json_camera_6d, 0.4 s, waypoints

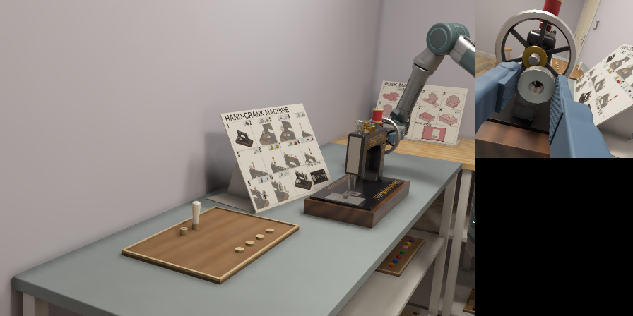R 468 -73 1937, -49 17 -85, -87 -15 47, 38. Base. Camera 521, 5 -97 -23
{"arm": {"position": [0.468, -0.073, 1.937], "rotation": [0.051, -0.973, -0.224, -0.870, -0.154, 0.469], "gripper": 0.038}, "base": [0.000, 0.000, 0.000]}

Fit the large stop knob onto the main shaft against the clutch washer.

{"arm": {"position": [0.465, -0.069, 1.932], "rotation": [0.049, -0.972, -0.229, -0.873, -0.153, 0.462], "gripper": 0.034}, "base": [0.000, 0.000, 0.000]}
